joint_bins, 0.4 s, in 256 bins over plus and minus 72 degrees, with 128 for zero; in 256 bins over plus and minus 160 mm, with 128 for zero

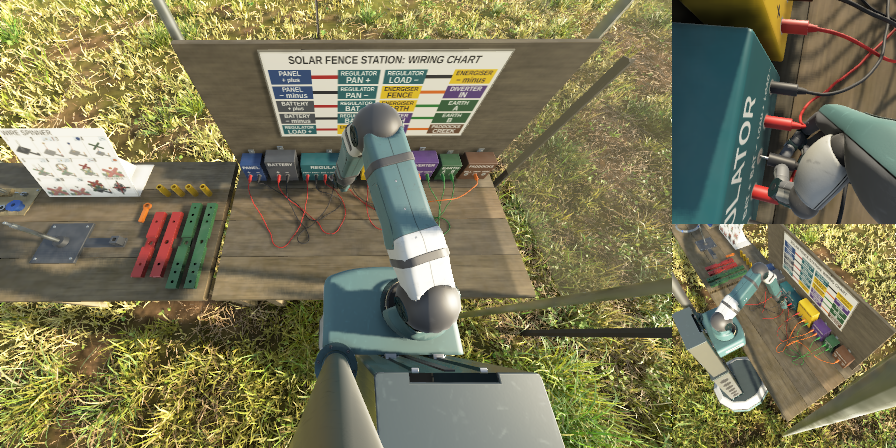R joints -18 61 100 -6 139, 629 192 65, 60 60 -53, -11 -59 -80, 1, tips 16 34 107, 18 56 109, 6 45 62. Torso joints 786. Base. Head 0 64. Camera 2 174 896, 44 0 -90, 0 -100 0

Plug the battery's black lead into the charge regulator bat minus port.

128 129 127 123 135 0 128 128 128 128 128 128 128 128 128 128 128 128 128 128 128
